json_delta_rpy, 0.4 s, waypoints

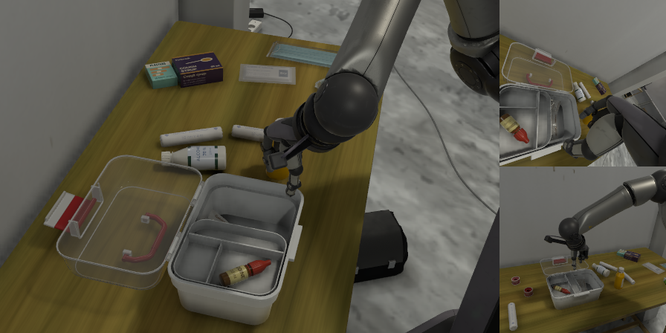R 464 -150 215, 0 0 -100, -5 -100 0, 26, tips 13 12 104, 13 66 105, 5 36 62, -8 34 55. Camera 872 393 801, -42 -64 -64, -85 52 4

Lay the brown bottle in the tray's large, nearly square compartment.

{"arm": {"position": {"x": -5.9, "y": -1.5, "z": 3.4}, "rotation": {"roll": -0.1, "pitch": 0.4, "yaw": -0.1}, "grip": 0.34, "thumb": {"thumb_x": 0.1, "thumb_y": 0.3, "thumb_z": 0.0}, "index": {"index_x": 0.0, "index_y": -0.3, "index_z": 0.0}, "middle": {"middle_x": -0.3, "middle_y": 0.9, "middle_z": -1.0}, "ring": {"ring_x": 0.0, "ring_y": -0.1, "ring_z": -0.1}}}
